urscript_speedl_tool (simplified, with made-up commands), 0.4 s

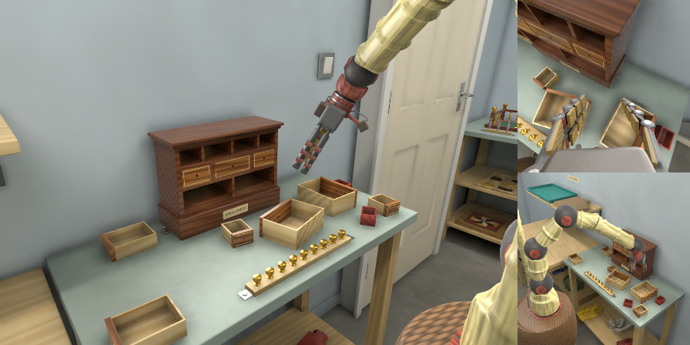R 132 305 911, -43 89 15, 33 0 94, 73. Base. Camera 462, 0 35 94, 100 0 0

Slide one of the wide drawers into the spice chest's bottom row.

speedl(in_tool([-0.186, 0.064, -0.035, 0.49, -0.13, -1.04]), a=5)
rq_move(212)
set_base([0.000, 0.000, 0.000])
